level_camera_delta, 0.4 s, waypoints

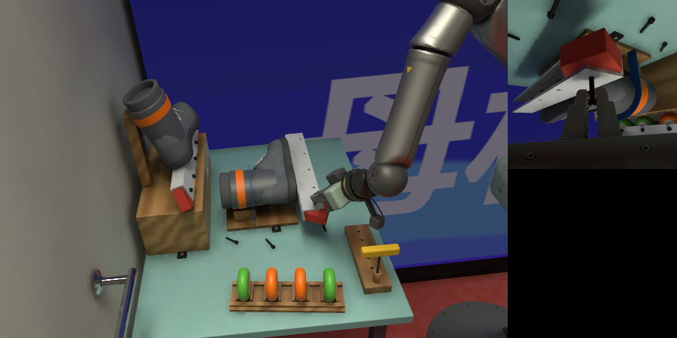R 102 691 831, -52 64 56, -73 1 -69, 9. Base. Camera 833, -4 58 81, 100 7 0

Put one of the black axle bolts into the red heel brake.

R500509500500500500491 B500500500
